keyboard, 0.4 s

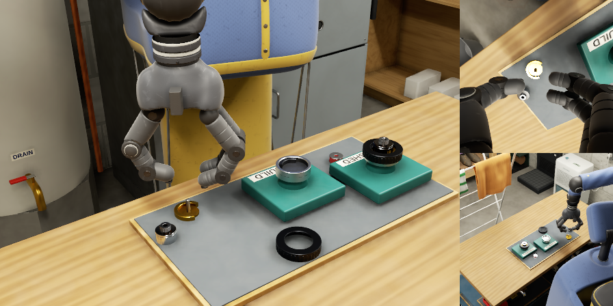R -70 422 675, 0 100 0, 100 0 -3, 33, tips 0 -29 159, 15 27 160, -15 27 160. Camera 494, -1 49 87, 100 3 0

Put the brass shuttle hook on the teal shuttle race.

> a1 f4
